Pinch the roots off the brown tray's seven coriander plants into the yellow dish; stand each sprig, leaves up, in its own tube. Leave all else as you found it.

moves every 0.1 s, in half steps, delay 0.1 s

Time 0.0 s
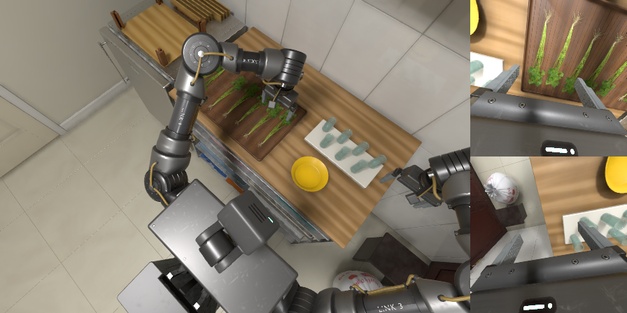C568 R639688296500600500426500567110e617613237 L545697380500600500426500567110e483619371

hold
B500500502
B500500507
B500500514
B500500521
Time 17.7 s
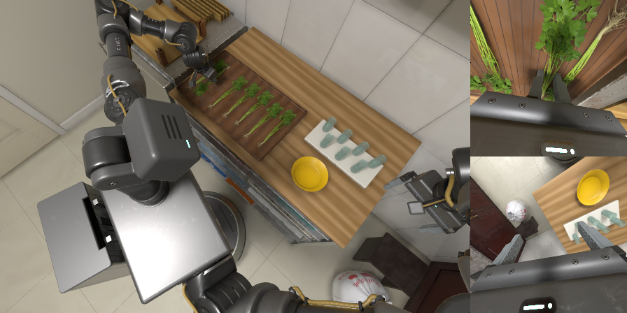C568 R611648278500600500450500586110e573573228 L478727440525593526427500568020e405636429

hold
R500516511504488501460 L500484500
R500534523506474502460 L501468498500500500497
R498556535510458502460 L503450497500502500496
R496570545514448503460 L506440496500504500509
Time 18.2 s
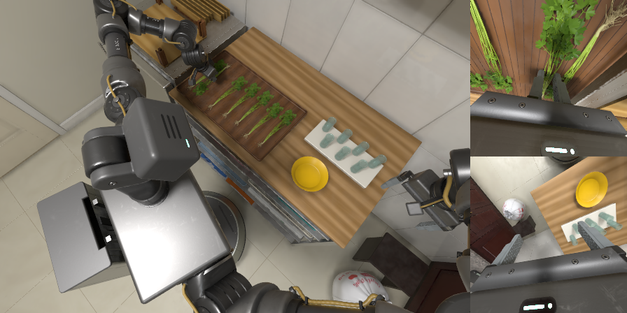C568 R611651280499600502443498582107e574575228 L478724440525593526427500568018e405635429

R491582554518438503460e545562493 L512430490500514500497
R483588562523432502460e551578494 L522426481500526500496
R477590568528430500460e548580492 L535436468502542501509
R470588570530430499472 L545454459502554501500
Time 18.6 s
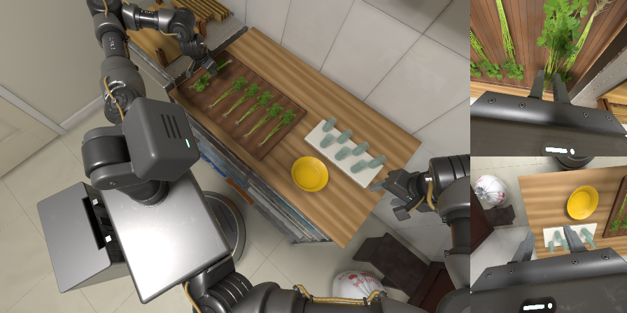C568 R609667291495599512415489552050e582586228 L481711438527593524434500575018e403633428

R462586573534430495500 L549474454500562500497
R456578573534432494500 L549488454498564499496
R449574575537434492500 L549494454500564500509
R443568573540436489500e522562499 L551496455500562500500
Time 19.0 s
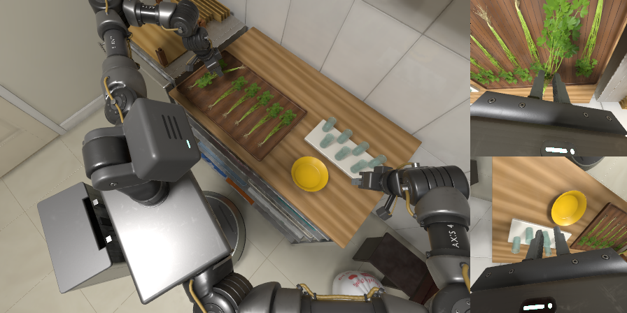C568 R602684305487595528401485504022e589600228 L490704430534593512468500595017e407631429

R437564573545438489500e520564497 L551496455500562500497
R433556571548442486500e518568503 L549494454500562500496
R426550573551444483500e518572498 L550494452500564500509
R422542571554448482500e514576503 L547496454500564500509e563478508
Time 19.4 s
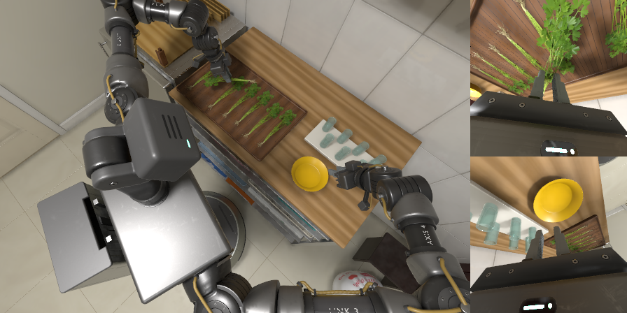C568 R590696319478585547408498460022e593612229 L500703421536593497510500599016e415629431

R419534568555452478500e512578502 L549496454500562500500
R418526566556456476500e509580503 L548494456500560500509
R412520563562460472500e506586507 L550494452500562500500
R412512559562466470500 L547494454500562500500
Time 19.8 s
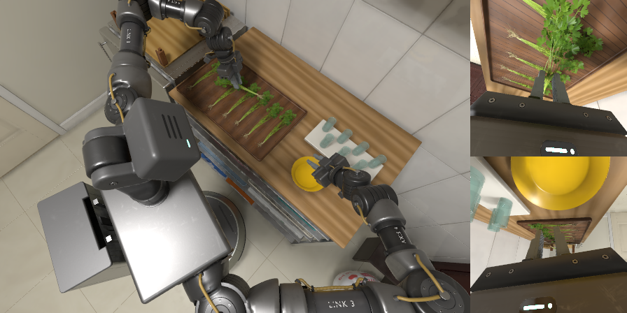C568 R574704333470568566428530437022e596627230 L510703412531593482551500586016e429624433

R413504555563474468500 L549494454500562500500
R413496551562482465500 L549494454500564500500
R420492543560490465500e488594515 L549494454500562500500
R425486536556496463500 L549494454500562500500
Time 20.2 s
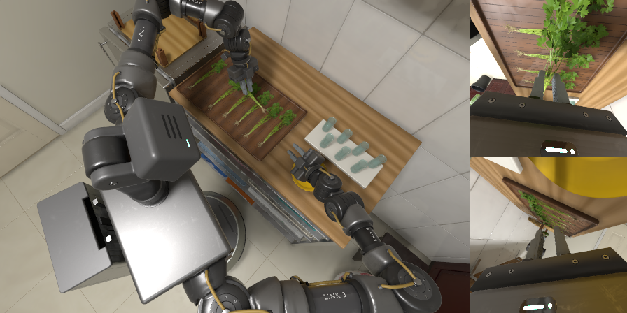C568 R559705343467547582448564443022e595645232 L518702404522593472579500561016e446621432

R432484528552504464500 L547496454500560500500
R438482522547510464500 L546496455500560500500
R448484515540516466500 L543496458500556500500e590476463
R454484509533520468500 L539494463500552500500e583476460
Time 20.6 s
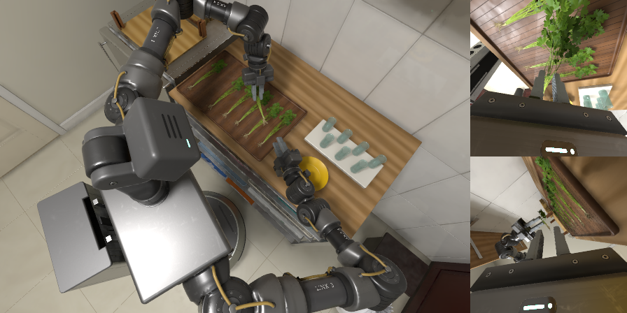C568 R543702350476518595471592475022e591664235 L529701394506593465598500518016e465617427

R463488503526522471500 L534494466501546498500e575476458
R470492500518522475500 L531496469501542498500e569480457
R475494497512520479500 L529496474500536500500e559486462
R482498496506520483500 L525498477500532500500
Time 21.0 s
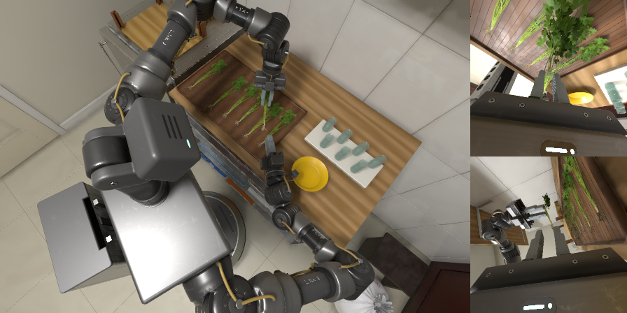C568 R536700351491504600488599495022e583681238 L536700387495593465599500484016e481613419

R487500495505516487500 L520498480500526500500
R489500496503514491500 L517498483500522500500
R491500497501510492500 L513498488500518500500
R493500497500508496500 L510498491500514500500
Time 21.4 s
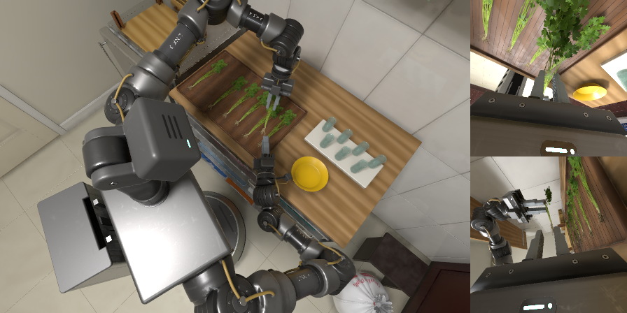C568 R533700350503500600498600500022e577692239 L541699383488593466594500466016e490611413

hold
hold
R500500500
hold
